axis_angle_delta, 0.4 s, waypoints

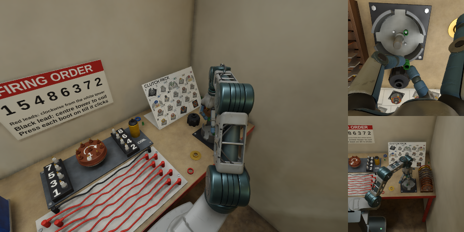R 370 -484 998, 0 0 -100, 68 73 0, 11, tips 0 -15 157, 116 0 145, 0 15 157, -116 0 145. Base. Camera 4 106 1567, 57 -51 -64, -66 -75 0

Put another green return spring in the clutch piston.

position: -1.7 -3.8 -4.9; rotation: -0.19 -0.04 -0.98 3.3; gripper: 0.8; thumb: 0.0 0.1 0.0; index: 0.0 0.0 0.0; middle: 0.0 -0.2 -0.1; ring: 0.0 0.0 0.0
base: 0.0 0.0 0.0
